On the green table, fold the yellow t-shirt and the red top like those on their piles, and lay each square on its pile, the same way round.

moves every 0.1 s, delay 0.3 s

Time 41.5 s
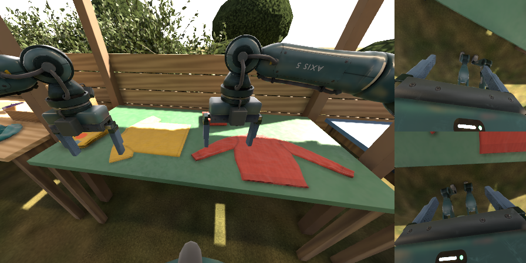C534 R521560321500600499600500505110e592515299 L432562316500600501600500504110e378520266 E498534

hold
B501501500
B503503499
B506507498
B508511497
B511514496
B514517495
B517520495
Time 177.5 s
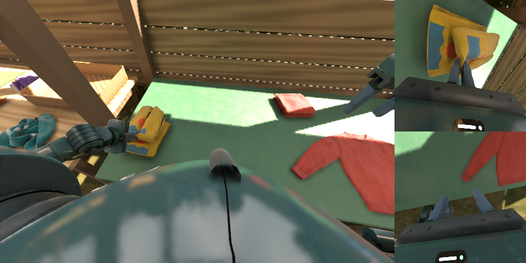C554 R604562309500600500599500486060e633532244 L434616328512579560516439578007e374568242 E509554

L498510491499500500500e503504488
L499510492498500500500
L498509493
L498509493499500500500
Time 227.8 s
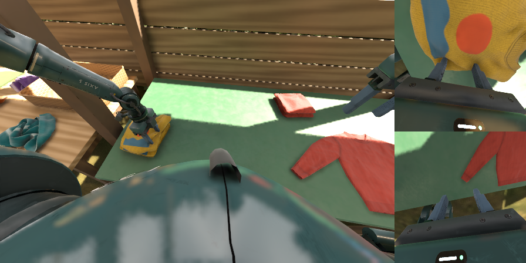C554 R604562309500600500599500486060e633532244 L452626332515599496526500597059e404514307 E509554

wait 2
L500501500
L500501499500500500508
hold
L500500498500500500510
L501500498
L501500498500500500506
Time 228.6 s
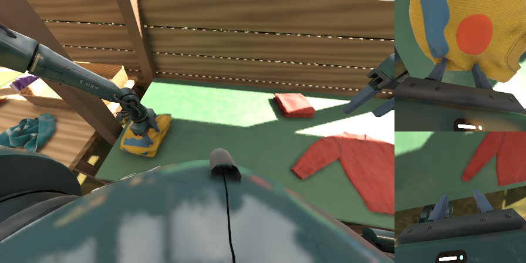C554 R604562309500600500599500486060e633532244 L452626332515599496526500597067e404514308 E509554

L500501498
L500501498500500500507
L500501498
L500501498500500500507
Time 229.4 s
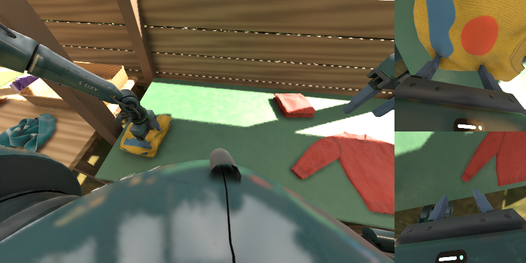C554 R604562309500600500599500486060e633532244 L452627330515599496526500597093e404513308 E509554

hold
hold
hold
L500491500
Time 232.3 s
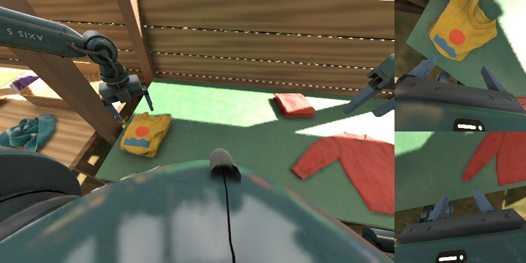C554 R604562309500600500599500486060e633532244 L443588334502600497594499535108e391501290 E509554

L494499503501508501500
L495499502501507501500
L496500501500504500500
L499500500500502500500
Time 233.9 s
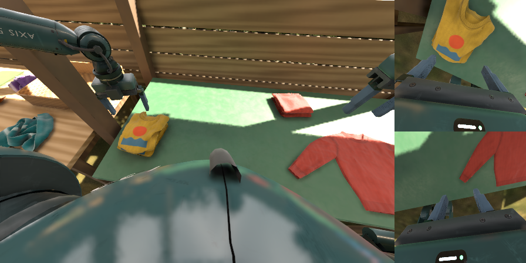C554 R604562309500600500599500486060e633532244 L439587336500600500599500515108e388502288 E509554

B500481500
B500479500
B500478500
B500476500
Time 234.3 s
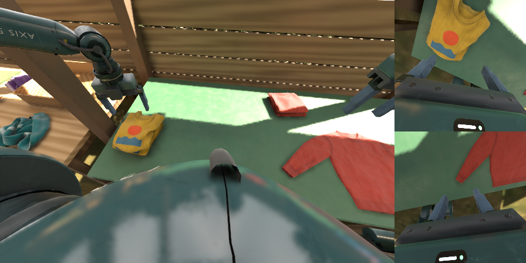C554 R604562309500600500599500486060e633532244 L439587336500600500599500515108e389502288 E509554

L500500500 B499475500
B499473500
B499471500
B500470501
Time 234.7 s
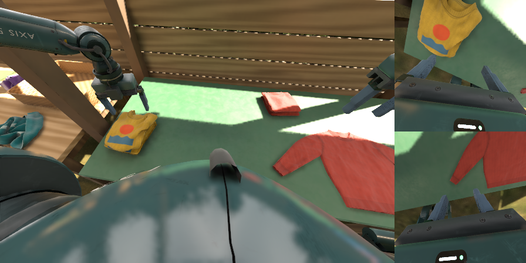C554 R604562309500600500599500486060e632532244 L439587336500600500599500515108e388502288 E509554

B500469501
B500468500
B499466500
B499465500
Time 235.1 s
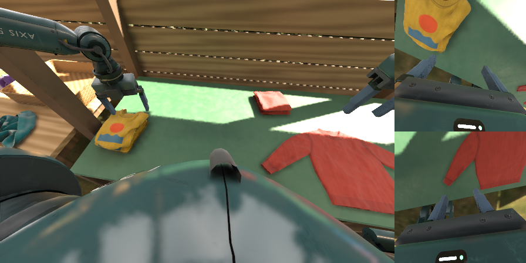C554 R604562309500600500599500486060e633532244 L439587336500600500599500515108e389502288 E509554

B499464500
B500463500
B500462500
B499462500
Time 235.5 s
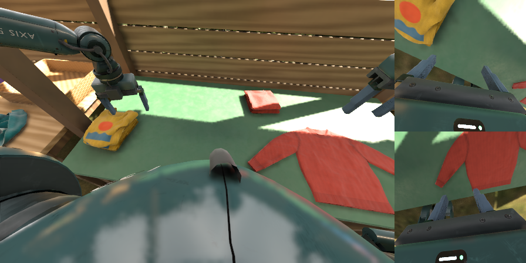C554 R604562309500600500599500486060e633532244 L439587336500600500599500515108e389502288 E509554

B499462500
B499461500
B499460500
B499460500
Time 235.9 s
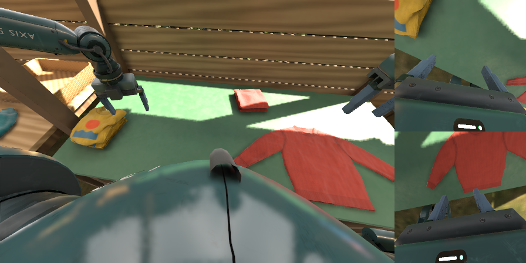C554 R604562309500600500599500486060e633532244 L439587336500600500599500515108e389502288 E509554

B500460501
B500460501
B499460500
B499460500
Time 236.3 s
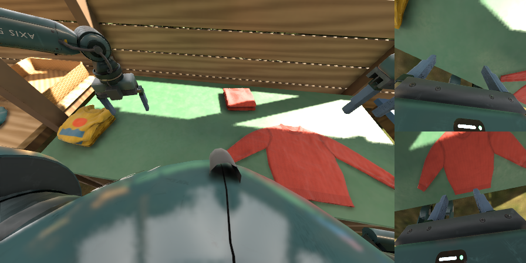C554 R604562309500600500599500486060e633532244 L439587336500600500599500515108e389502288 E509554

B499460500
B499460500
B500461500
B500462500
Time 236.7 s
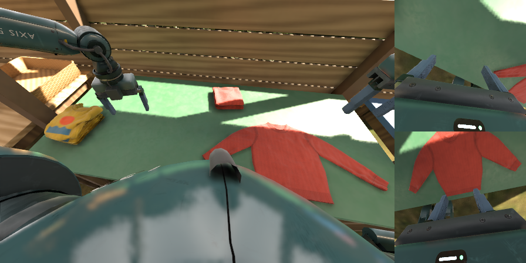C554 R604562309500600500599500486060e633532244 L439587336500600500599500515108e389502288 E509554

B499462500
B499463500
B499464500
B500465500
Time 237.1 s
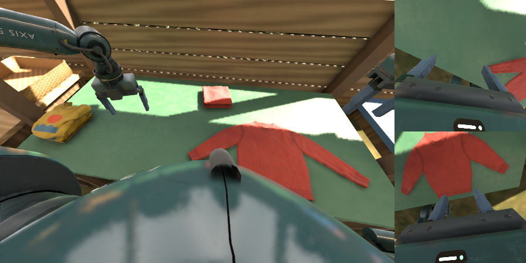C554 R604562309500600500599500486060e633532244 L439587336500600500599500515108e389502288 E509554

B500465500
B499466501
B499468501
B500470500
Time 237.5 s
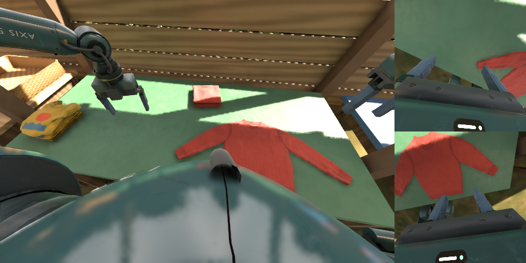C554 R604562309500600500599500486060e633532244 L439587336500600500599500515108e389502288 E509554

B500471500
B499472500
B499473500
B500475500
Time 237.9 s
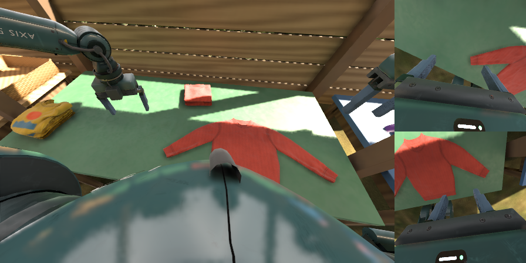C554 R604562309500600500599500486060e633532244 L439587336500600500599500515108e389502288 E509554

B500477500
B500479500
B499480500
B499482500
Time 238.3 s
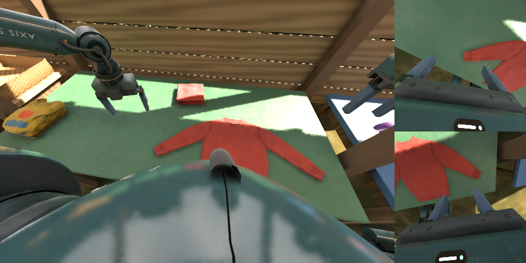C554 R604562309500600500599500486060e633532244 L439587336500600500599500515108e389502288 E509554

B500484500
B500486500
B500488500
B500490500
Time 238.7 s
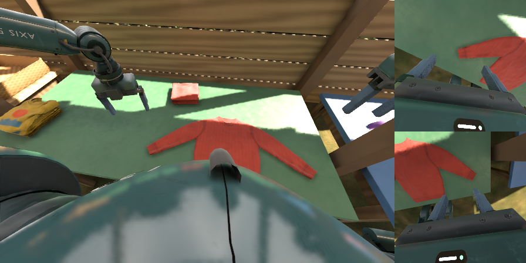C554 R604562309500600500599500486060e633532244 L439587336500600500599500515108e389502288 E509554

B500492500
B500494500
B500496500
hold
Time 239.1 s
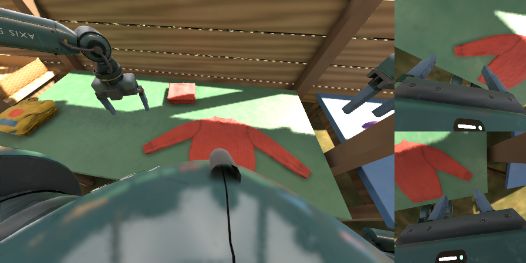C554 R604562309500600500599500486060e633532244 L439587336500600500599500515108e389502288 E509554

hold
hold
E498499
E489495
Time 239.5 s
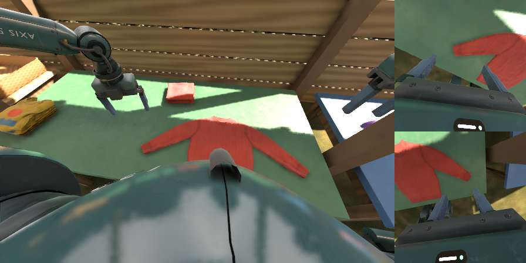C554 R604562309500600500599500486060e633532244 L439587336500600500599500515108e389502288 E509554

E478489
E475488
hold
hold
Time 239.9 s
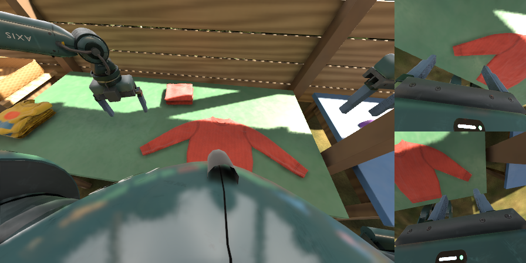C553 R601562313500600500599500490060e633532249 L435587333500600500598500519108e387502284 E506553

hold
hold
hold
hold
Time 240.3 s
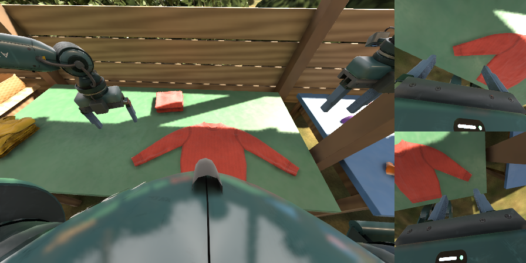C551 R596563318500600500600500496060e631532256 L429588328500600500597500525108e384503276 E503552

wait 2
L498499501
L495498503502499500500
L491497505503497499500
L488497507504496499500e495500491
L484495510505496499500e494499489
L480494511506495499500e492501486
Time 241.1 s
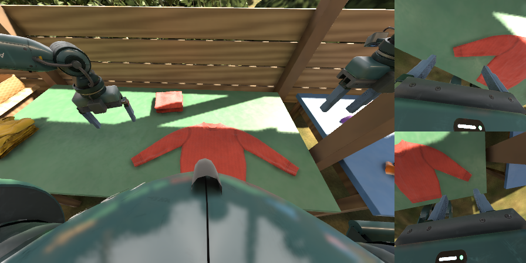C551 R596563318500600500600500496060e631532256 L427587330501600502596499527108e382503274 E503552

L476494512507494499500e490503484
L474493512508493498500e489504481
L471493513509492497500e488506479
L469493512510492497500e487509478
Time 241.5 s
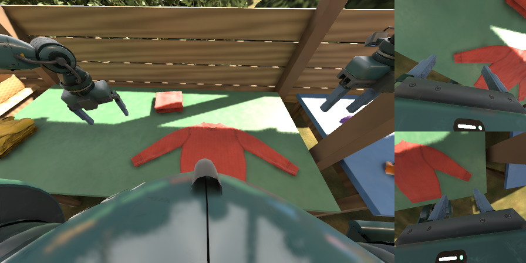C551 R596563318500600500600500496060e631532256 L418584334502599511594495534108e379504269 E503552

L468494512510492497500e487512478
L468496512511492497500e488515479
L468499512511492496500e488518478
L469501511511492495500e488522479
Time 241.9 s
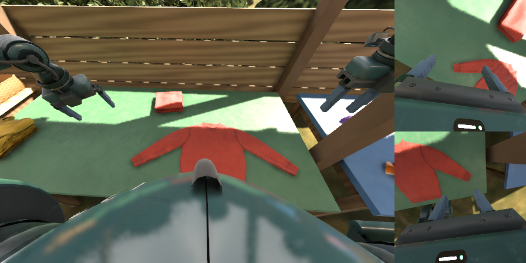C551 R596563318500600500600500496060e631532256 L405581340505596526589484543108e374508259 E503552

L471503511511493495500e489525481
L476506512511494495500e491527485
L481509514511495495500e492532487
L487512516511496494500e494535492
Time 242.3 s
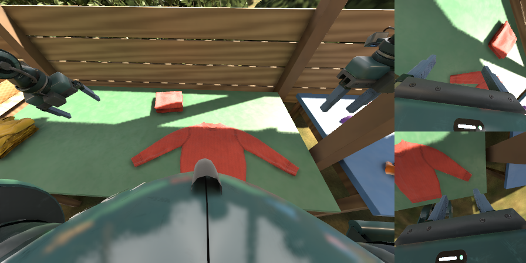C551 R596563318500600500600500496060e631532256 L390582345508589545581468550108e369518250 E503552

L493514519511497494500e496535496
L501515522511499495500e498536502
L510514525511501495500e501536508
L518513529511502495500e504533515
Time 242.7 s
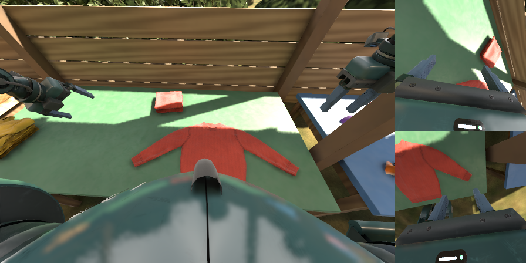C551 R596563318500600500600500496060e631532256 L384586352512581558575454548108e366532246 E503552

L526510533511504496500e506530518
L534507535511506497500e509528524
L541503536511507498500e512525529
L547500537511508499500e514519532
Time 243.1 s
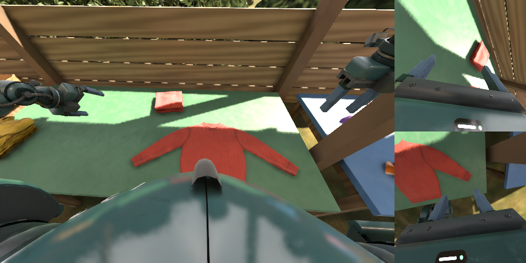C551 R596563318500600500600500496060e631532256 L391592364520569570573442537108e367548252 E503552

L552499537510509500500e517515536
L554500535507509501500e520511539
L553502532504509503500e522505540
L551505530502508504500e525501541
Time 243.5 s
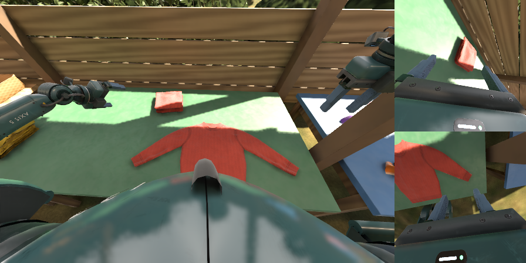C551 R596563318500600500600500496060e631532256 L414593383532556577575436516108e374557267 E503552

L548509527500507506500e527495541
L542511523498506508500e527489538
L535510520498505510500e527485535
L528508519498504511500e527485530
